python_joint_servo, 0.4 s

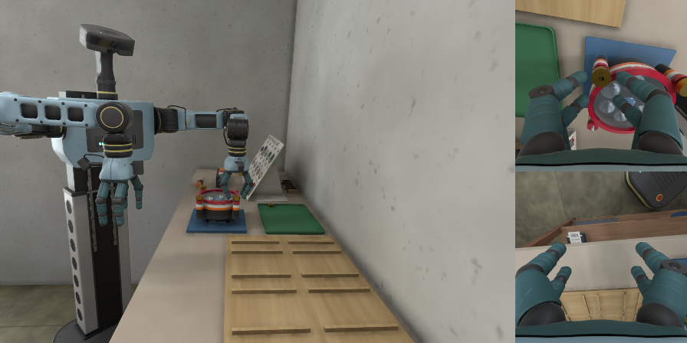R joints 103 41 -100 95 -81 87 102, 501 -163 162, 2 0 -100, -66 75 -1, 87, tips 19 -52 131, 19 52 131, -19 52 131, -19 -52 131. L joints 95 50 -95 98 -87 88 -79, 496 224 126, 0 0 -100, -60 -80 0, 35, tips 19 26 131, 19 -25 131, -19 -25 131, -19 25 131. Torso joints 705. Base. Camera 1146 -446 422, -62 75 -23, 76 65 5
right.servo_j([1.801, 0.708, -1.742, 1.663, -1.411, 1.520, 1.787])
right.gripper.move(0.087)
right.move_thumb(0.019, -0.052, 0.131)
right.move_index(0.019, 0.052, 0.131)
right.move_middle(-0.019, 0.052, 0.131)
right.move_ring(-0.019, -0.052, 0.131)
left.servo_j([1.657, 0.875, -1.666, 1.711, -1.526, 1.534, -1.377])
left.gripper.move(0.035)
left.move_thumb(0.019, 0.026, 0.131)
left.move_index(0.019, -0.025, 0.131)
left.move_middle(-0.019, -0.025, 0.131)
left.move_ring(-0.019, 0.025, 0.131)
torso.move(0.705)
base.move(0.000, 0.000, 0.000)

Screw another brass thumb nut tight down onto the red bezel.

right.servo_j([1.800, 0.708, -1.742, 1.663, -1.411, 1.520, 1.787])
right.gripper.move(0.088)
right.move_ring(-0.019, -0.052, 0.132)
left.servo_j([1.670, 0.830, -1.685, 1.710, -1.511, 1.523, -0.213])
left.move_ring(-0.019, 0.024, 0.131)
